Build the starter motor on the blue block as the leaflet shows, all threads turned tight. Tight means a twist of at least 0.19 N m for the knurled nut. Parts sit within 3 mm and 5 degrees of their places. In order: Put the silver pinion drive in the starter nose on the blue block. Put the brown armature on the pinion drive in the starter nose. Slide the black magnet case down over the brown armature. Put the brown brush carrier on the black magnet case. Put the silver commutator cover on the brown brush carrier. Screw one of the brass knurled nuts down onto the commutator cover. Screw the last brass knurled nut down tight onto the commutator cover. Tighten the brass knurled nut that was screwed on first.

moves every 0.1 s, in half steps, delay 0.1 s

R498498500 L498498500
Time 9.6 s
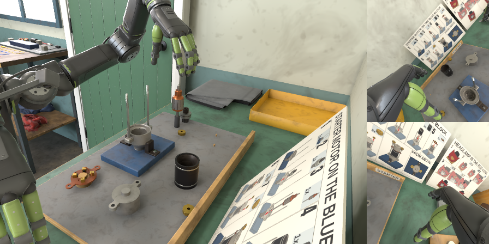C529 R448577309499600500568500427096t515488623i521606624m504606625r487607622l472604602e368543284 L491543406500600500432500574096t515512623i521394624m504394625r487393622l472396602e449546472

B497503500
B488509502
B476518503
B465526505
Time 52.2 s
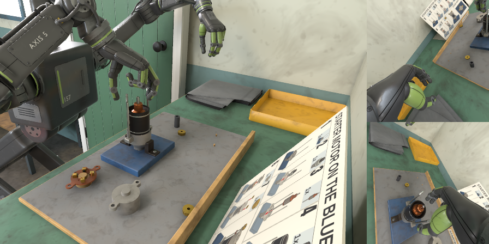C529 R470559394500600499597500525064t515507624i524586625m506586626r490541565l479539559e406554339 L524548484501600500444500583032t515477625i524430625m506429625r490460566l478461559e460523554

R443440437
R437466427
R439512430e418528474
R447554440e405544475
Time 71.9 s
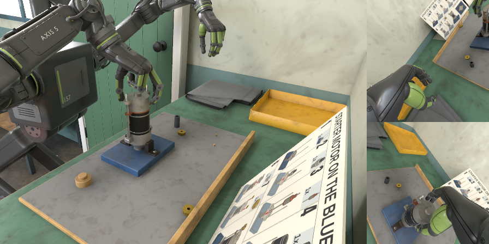C529 R473564398500600498600500496068t515505625i524588626m506588626r490540558l478539553e409547342 L524548484501600500444500583032t515477625i524430625m506429625r490460566l478461559e460523554

R498490500t500501500r500501505l500500502
R498478500l500501503
R503462505500504500500r500500503
R509450513500512500500r500500502l500500502
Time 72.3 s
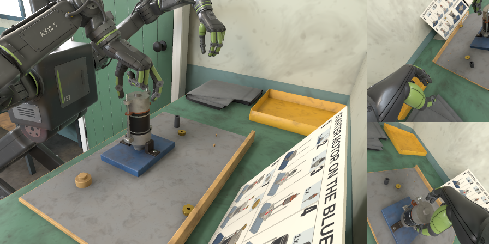C529 R473560397500600498600500496067t515506625i524588626m506588626r490541564l478540557e409546342 L524548484501600500444500583032t515477625i524430625m506429625r490460566l478461559e460523554

R524458528500522500500l500500501
R544482548500530500500r500499501e553456552
R554510556500532500500r500499501l501500501
R550532555500534500500
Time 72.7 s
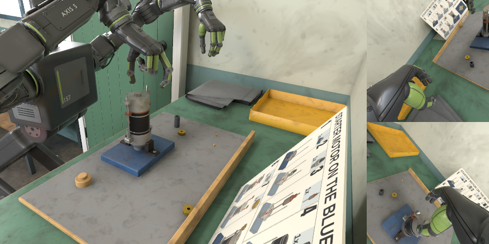C529 R480554405499600499598501478067t515506625i524588626m506588626r490540565l478540558e417538350 L524548484501600500444500583032t515477625i524430625m506429625r490460566l478461559e460523554

R542550547500534498500
R537562542500534498500l500499501e549500545
R534570537500534498500e540492547
R535574535500534498500e540496549
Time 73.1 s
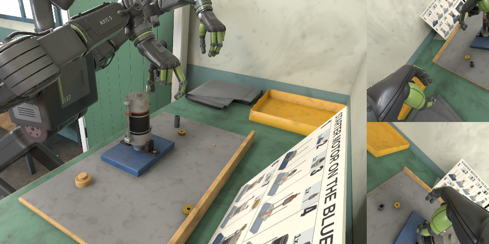C529 R490567415499600499589500454067t515506625i524588626m506588626r490540566l479539560e430536361 L524548484501600500444500583032t515477625i524430625m506429625r490460566l478461559e460523554

R533576535500534498500e547514551
R532578537502532500500e551524553
R533574535502532500500e544518556
R530568530500530500500e535508558
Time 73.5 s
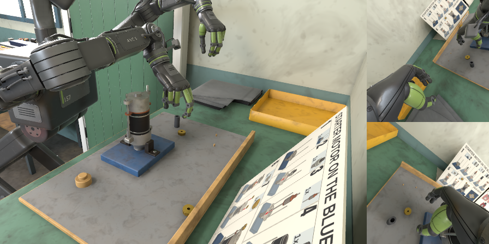C529 R498584423499600499574501433067t515506625i524588626m506588626r490540566l479539560e440538372 L524548484501600500444500583032t515477625i524430625m506429625r490460566l478461559e460523554

R519558523500522498500e528510546
R509542513500512498500
R501524502
R499510498
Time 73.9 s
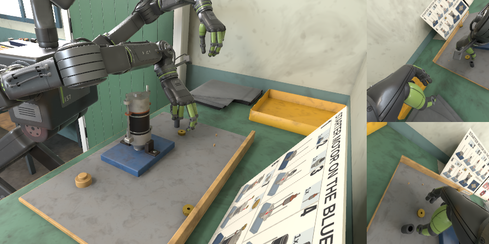C529 R502596428499600499564500423067t515506625i524588626m506588626r490540566l479539560e446540382 L524548484501600500444500583032t515477625i524430625m506429625r490460566l478461559e460523554

hold
hold
hold
Rt500511500i500489500m500488500
hold
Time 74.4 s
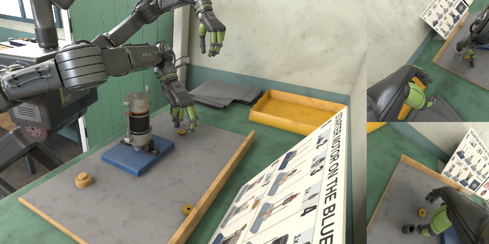C529 R502596427499600499564500423066t515506625i524587626m506587626r490540566l479539560e446541382 L524548484501600500444500583032t515477625i524430625m506429625r490460566l478461559e460523554

Rt500510500i500489500m500488500
Rt500502500
Rt500503500i500496500
Rt500503500
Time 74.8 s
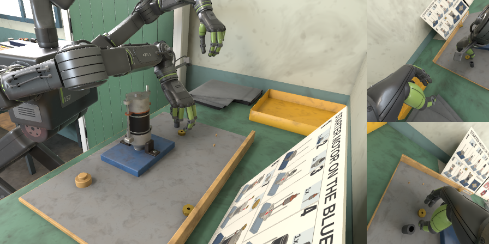C529 R502596427499600499564500423042t515516625i524575626m506573626r490540566l479539560e446541382 L524548484500600500444500583032t515477625i524430625m506429625r490460566l478461559e460523554

Rt500501499m500499499
Rt500502500m500500499
hold
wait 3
R497504497
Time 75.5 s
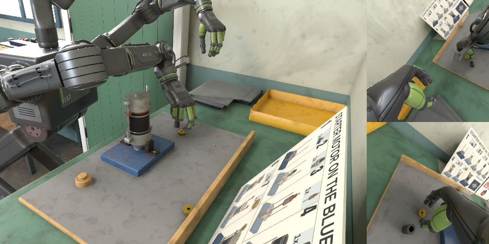C529 R502596427499600499564500423038t516520625i524573626m506573625r490540566l479539560e446541382 L524548484501600500444500583032t515477625i524430625m506429625r490460566l478461559e460523554

R495518497500502500500
R495528497
R496530499
R498520500
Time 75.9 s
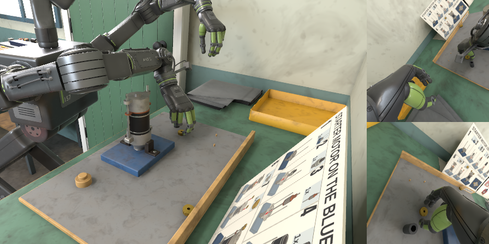C529 R502601427499600499563500423038t516520625i524573626m506573625r490540566l479539560e447543381 L524548484501600500444500583032t515477625i524430625m506429625r490460566l478461559e460523554

R498508500
hold
hold
Rt499507500i500493500m500495501
R499498498t499512500i500488500m500489501
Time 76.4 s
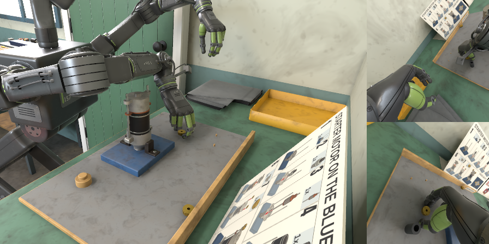C529 R502603427499600499563500423037t515520625i524573626m506573625r490540566l479539560e447545381 L524548484501600500444500583032t515477625i524430625m506429625r490460566l478461559e460523554

Ri500494500m500489500
Ri500495500m500494500
Rt501502499i499497499m500499499
Rt501508497i499494498m500497498r500501498l500501498
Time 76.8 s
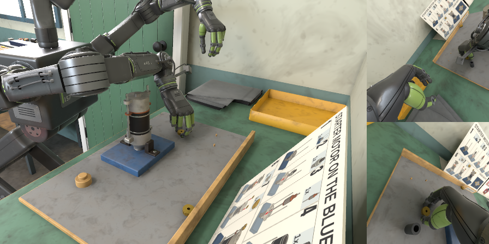C529 R502603427499600499563500423020t515529625i524564626m506564626r490540566l479539560e447545381 L524548484501600500444500583032t515477625i524430625m506429625r490460566l478461559e460523554

Rt501513496i499493498m500494497r500500497l501500497
Rt501509497i500496499m500496498r500500497l501501497
Rr500500497l501501497
Rr500500497
